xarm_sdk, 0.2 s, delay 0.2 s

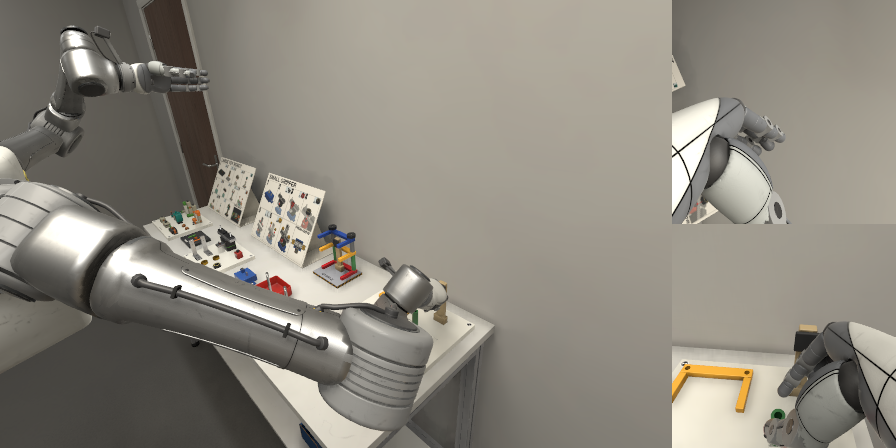R 691 -414 99, 25 44 -86, 87 -49 0, 14, tips 15 30 135, 16 72 136, 7 47 80, -11 44 71. L 582 131 694, 66 -75 -11, -74 -67 12, 104, tips 9 10 133, 25 -112 135, 7 -113 135, -11 -113 131. Base. Camera 8 -705 684, 72 55 -42, 57 -81 -9
right.set_servo_cartesian([690.6, -413.8, 98.7, -180.0, -30.3, 60.9])
right.set_gripper_position(112)
right.move_thumb(15.1, 29.7, 134.6)
right.move_index(16.5, 72.3, 135.6)
right.move_middle(6.9, 46.8, 79.9)
right.move_ring(-10.6, 43.5, 70.9)
left.set_servo_cartesian([582.0, 131.4, 693.9, 132.6, -80.9, -0.8])
left.set_gripper_position(850)
left.move_thumb(8.8, 9.9, 133.1)
left.move_index(24.9, -112.5, 134.8)
left.move_middle(6.5, -112.5, 135.3)
left.move_ring(-11.4, -113.3, 131.3)
base.move(0.0, 0.0, 0.0)

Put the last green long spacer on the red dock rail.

right.set_servo_cartesian([691.0, -413.9, 60.7, -180.0, -30.4, 60.9])
right.set_gripper_position(109)
right.move_thumb(15.2, 29.7, 134.6)
right.move_index(16.3, 72.0, 135.6)
right.move_middle(6.8, 46.9, 80.2)
right.move_ring(-10.6, 43.4, 70.3)
left.set_servo_cartesian([582.2, 131.2, 693.9, 132.8, -80.8, -1.0])
